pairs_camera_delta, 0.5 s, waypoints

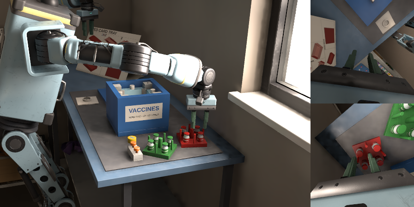R 174 86 1529, -3 93 36, -100 -1 -4, 34. L -354 -373 2037, -3 93 36, -62 27 -74, 34. Base. Camera 715, 3 -93 -36

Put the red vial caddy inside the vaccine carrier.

R: position x=-24 y=-11 z=+17 rotation rx=-0.1 ry=-5.8 rz=-1.9 | L: position x=+0 y=+0 z=+0 rotation rx=+0.0 ry=-0.1 rz=+0.1 | base forward=+0 left=+0 turn_left=+0.0
